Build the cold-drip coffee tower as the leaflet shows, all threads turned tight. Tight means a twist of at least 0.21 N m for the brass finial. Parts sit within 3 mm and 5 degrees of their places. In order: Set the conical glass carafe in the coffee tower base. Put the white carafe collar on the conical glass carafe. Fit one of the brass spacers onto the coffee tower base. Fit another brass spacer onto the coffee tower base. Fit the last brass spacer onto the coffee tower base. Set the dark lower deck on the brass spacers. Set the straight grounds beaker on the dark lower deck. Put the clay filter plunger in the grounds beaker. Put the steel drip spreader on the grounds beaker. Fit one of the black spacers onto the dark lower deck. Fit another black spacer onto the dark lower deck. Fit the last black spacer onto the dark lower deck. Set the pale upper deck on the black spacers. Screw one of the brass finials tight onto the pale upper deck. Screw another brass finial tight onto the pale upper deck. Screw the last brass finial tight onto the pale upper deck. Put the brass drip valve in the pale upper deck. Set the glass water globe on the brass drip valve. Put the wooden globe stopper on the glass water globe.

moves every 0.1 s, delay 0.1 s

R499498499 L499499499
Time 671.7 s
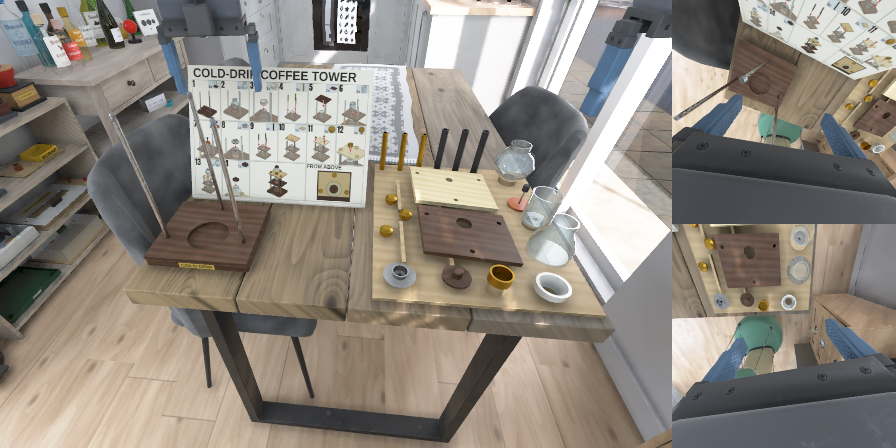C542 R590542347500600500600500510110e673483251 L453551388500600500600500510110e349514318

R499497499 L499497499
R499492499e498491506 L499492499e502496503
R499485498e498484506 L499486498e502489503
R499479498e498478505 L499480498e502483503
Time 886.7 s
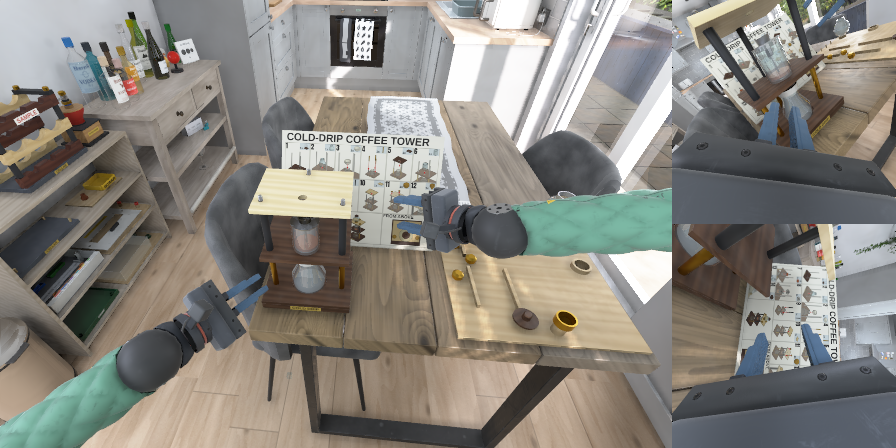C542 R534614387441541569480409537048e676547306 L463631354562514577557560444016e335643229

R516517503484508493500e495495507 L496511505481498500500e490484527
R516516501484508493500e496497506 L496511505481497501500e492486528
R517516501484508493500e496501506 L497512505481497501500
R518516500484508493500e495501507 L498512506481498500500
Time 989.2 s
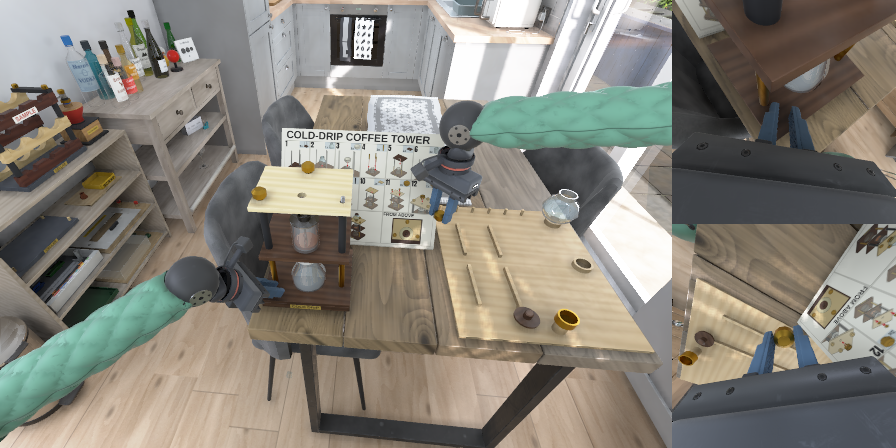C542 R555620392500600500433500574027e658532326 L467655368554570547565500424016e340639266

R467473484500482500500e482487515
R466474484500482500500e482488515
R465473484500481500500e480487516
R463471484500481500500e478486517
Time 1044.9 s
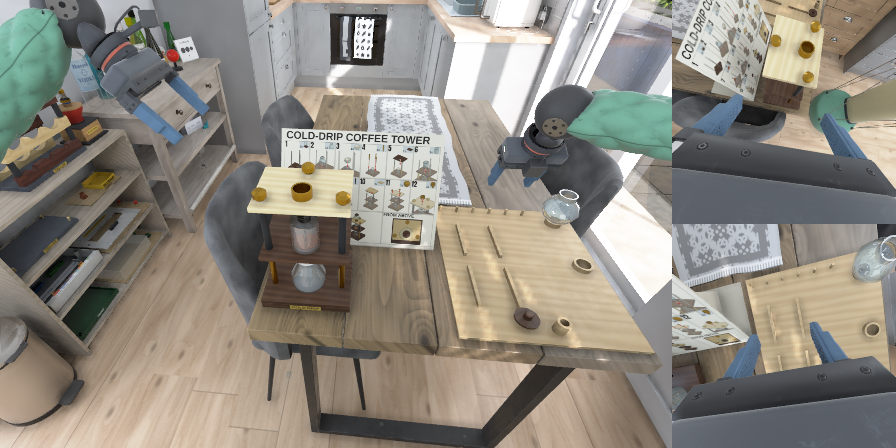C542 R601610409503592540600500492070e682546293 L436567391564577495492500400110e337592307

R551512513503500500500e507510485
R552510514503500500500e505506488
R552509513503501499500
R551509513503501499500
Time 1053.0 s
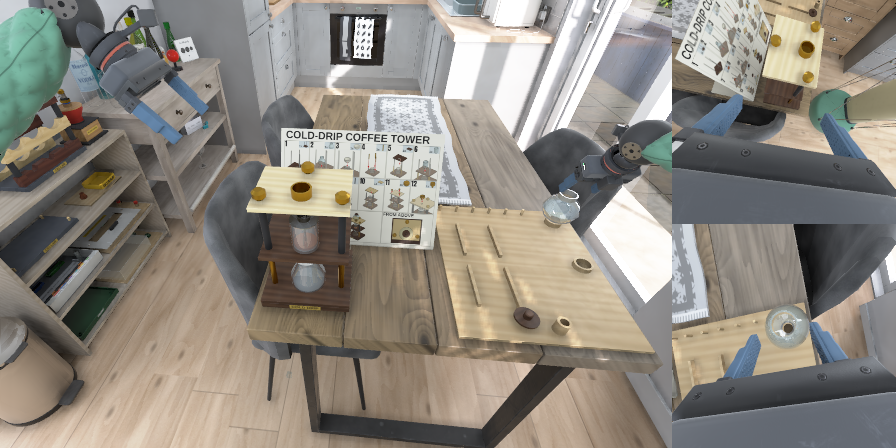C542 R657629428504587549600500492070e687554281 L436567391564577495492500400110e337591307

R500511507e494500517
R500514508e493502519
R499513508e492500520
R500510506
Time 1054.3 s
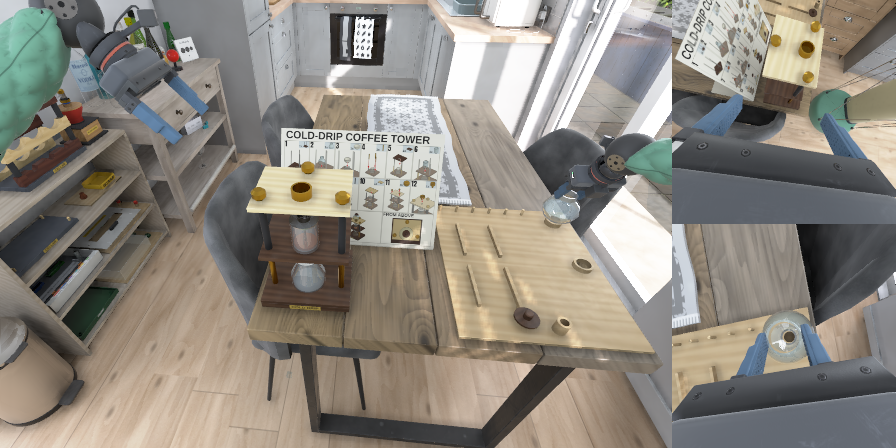C542 R657637433504586550600500492046e685554286 L436567391564577495492500400110e337591307

hold
R499491499
R498483499
R493479496
R486479492
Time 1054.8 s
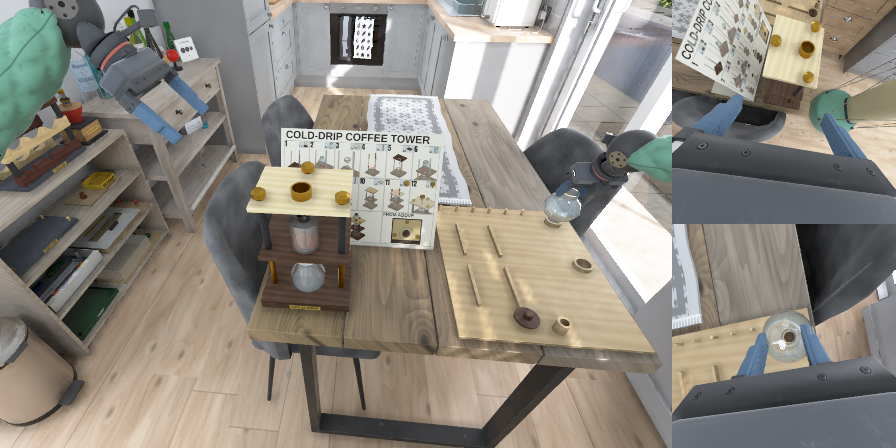C542 R657633433504586550600500492045e686554285 L436567391564577495492500400110e337591307

R476478488
R467477485
R459477481
R454477480
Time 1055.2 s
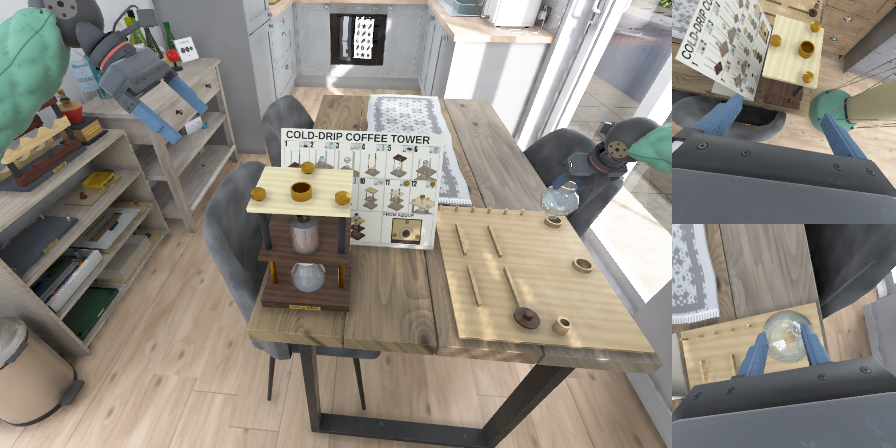C542 R646625428504586550600500492045e687553282 L435567391564577495492500400110e337591307

R452476481e497492507
R451476482
R450474483
R451475484
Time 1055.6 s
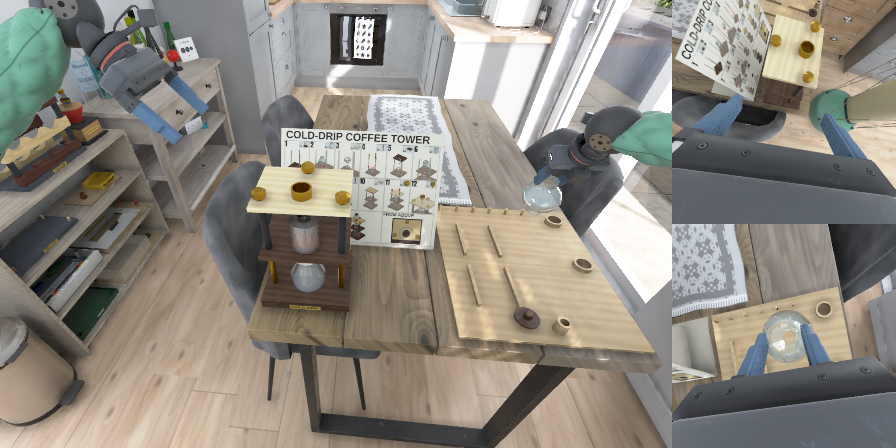C542 R628616421504586550600500492045e687551283 L436567391564577495492500400110e337591307

R450474485
R451474485e491488521
R451474486e490486523
R451473486e487488527
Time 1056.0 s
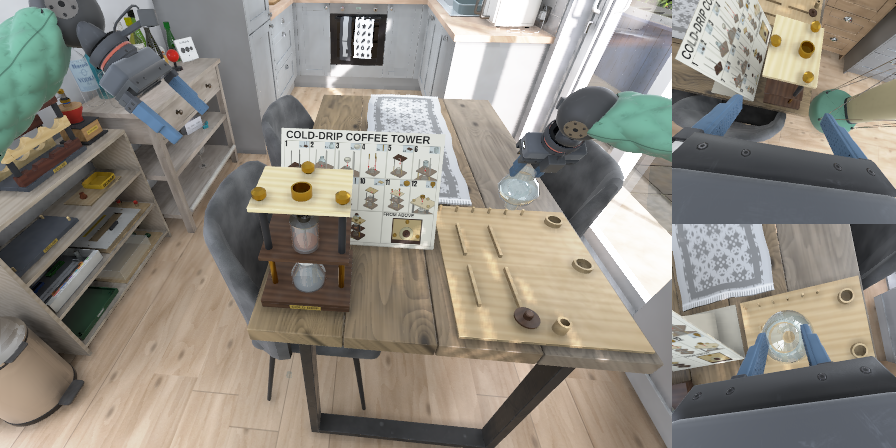C542 R605605414504586550600500492045e684546290 L436566391564577495492500400110e337591307

R450473486e485485529
R451474487e483486531
R451474487e482483531
R451474487
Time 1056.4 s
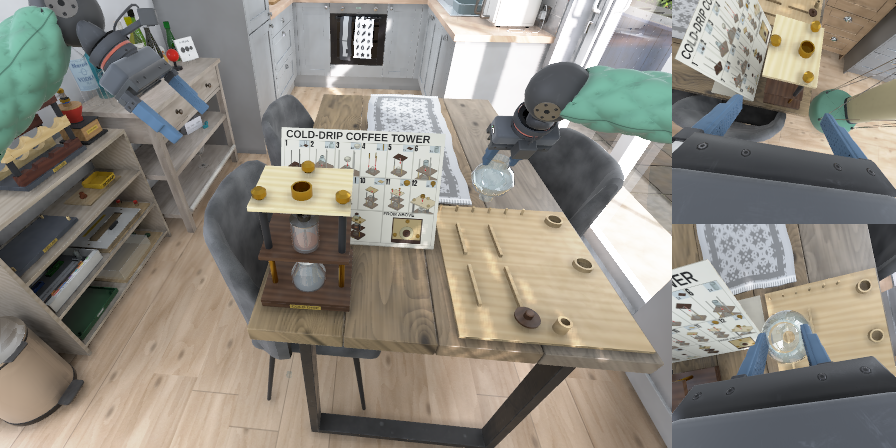C542 R586595409504586550600500492045e679541298 L436566391564577495492500400110e338591307

R450473486
R450474486e474482535
R449474486e472479535
R450474486e471479534
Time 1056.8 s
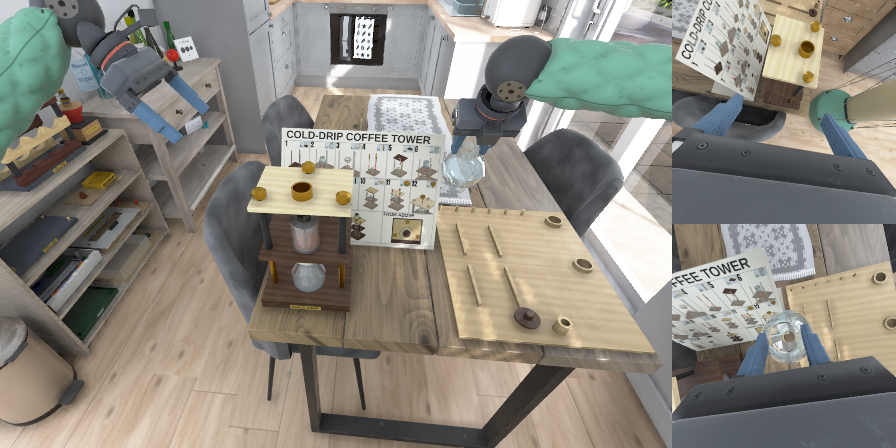C542 R565585403504586550600500492045e671534310 L436567391564577495492500400110e338591307

R450476485e469480534
R450477485e466480534
R450478485e464480533
R450479485e462480532
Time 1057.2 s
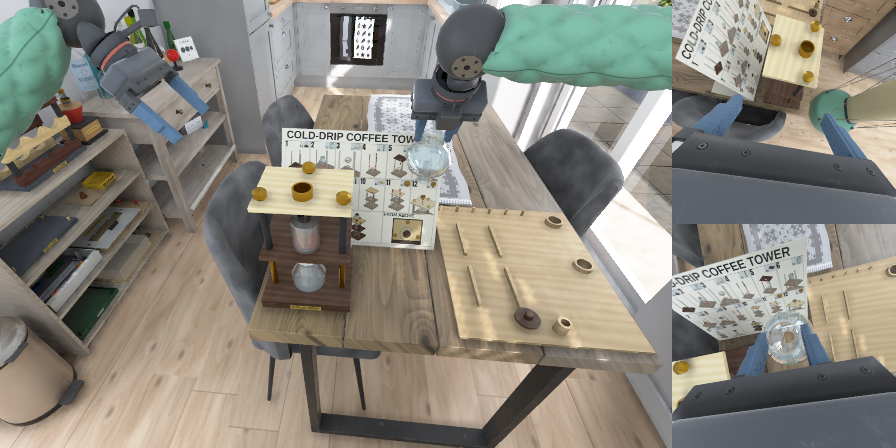C542 R541574396504586550600500492045e655522326 L436567391564576495492500400110e338591307

R450479484e461479530
R449480483e458480530
R449483482e456482529
R450485482e455483527
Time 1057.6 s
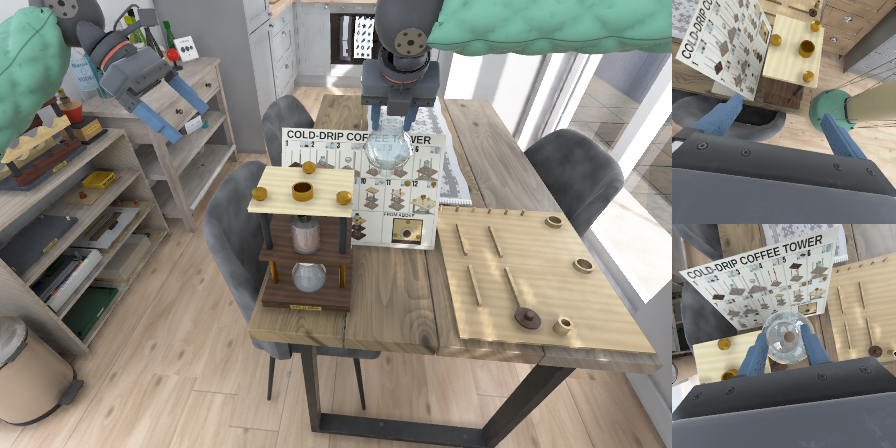C542 R519566390504586550600500492045e638512338 L436567391564576495492500400110e338591307

R450486481e453484525
R450487481e451486524
R451491481e452488522
R454495482e454492520
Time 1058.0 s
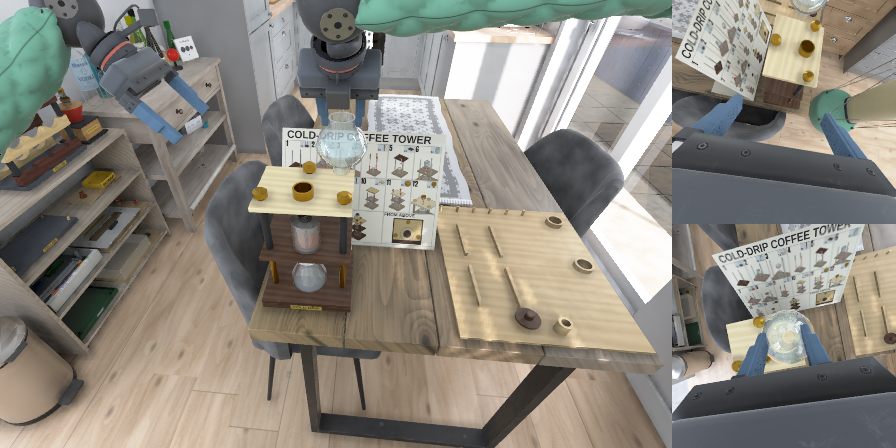C542 R497561382504586550600499492045e617504347 L436567391564576495492500400110e338591307

R467501486e466497515
R482506491
R495507496
R500506498500500501500
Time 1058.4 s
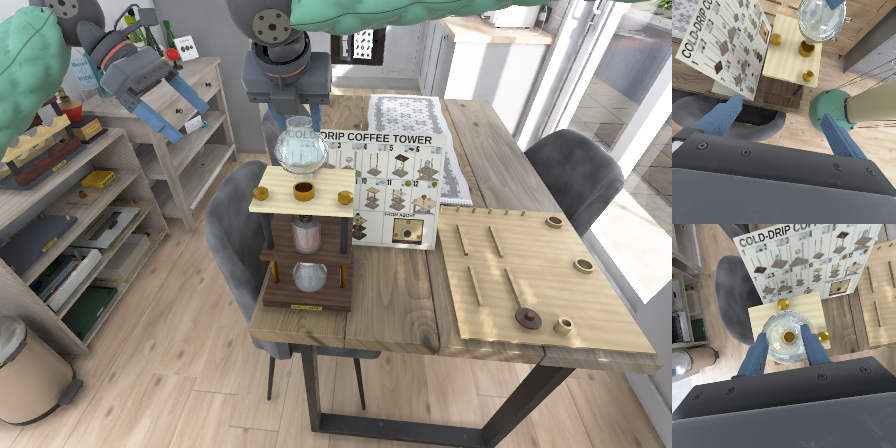C542 R485562377504586550600499492045e609502351 L437567391564576495492500400110e339591307

R502503499
R501501499
R500500499
hold
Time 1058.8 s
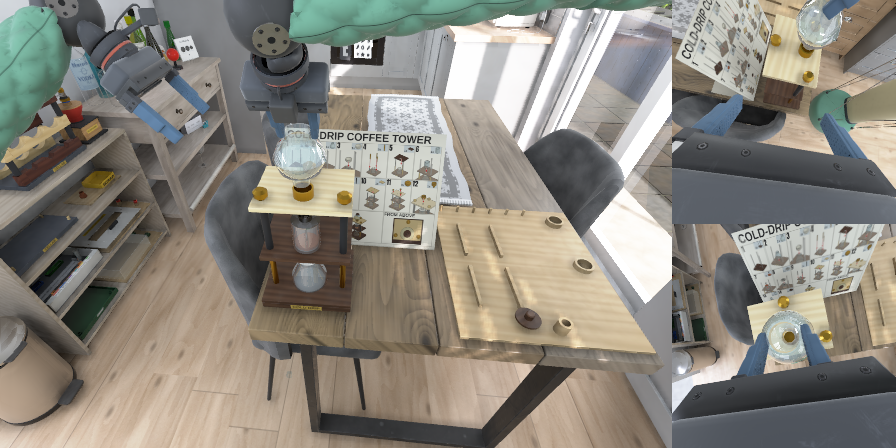C542 R484564377504587550600500492045e607503351 L436567391564576495492500400110e338591307

hold
hold
hold
hold
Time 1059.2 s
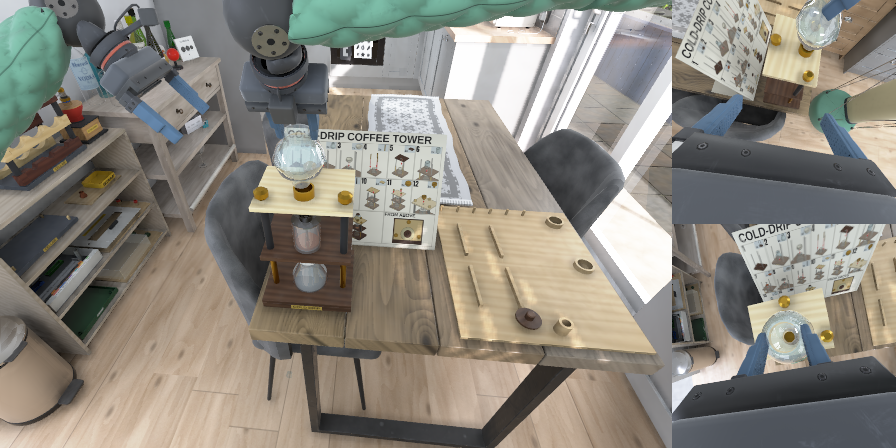C542 R484565377504587550600500492045e608503351 L436567391564576495492500400110e339591307

hold
R503499498
R504499498
hold
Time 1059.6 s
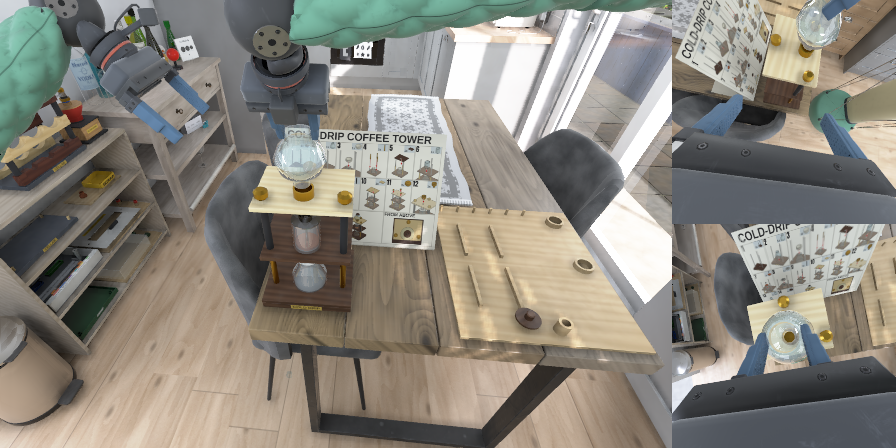C542 R485565377504586550600500492045e608503351 L436567391564576495492500400110e339591307

R502498499
hold
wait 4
R501499498
R501501498
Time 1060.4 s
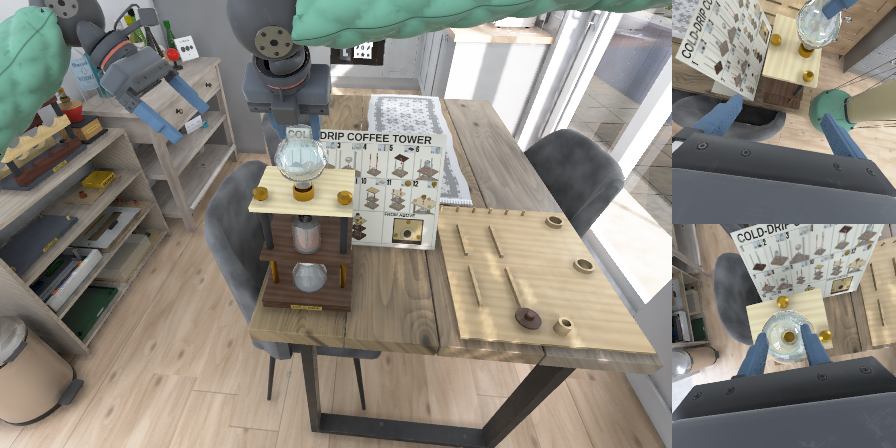C542 R485565377504586550600500492045e608503351 L436567391564576495492500400110e339591307

R501502499
R501503499
R501504499
R501504498
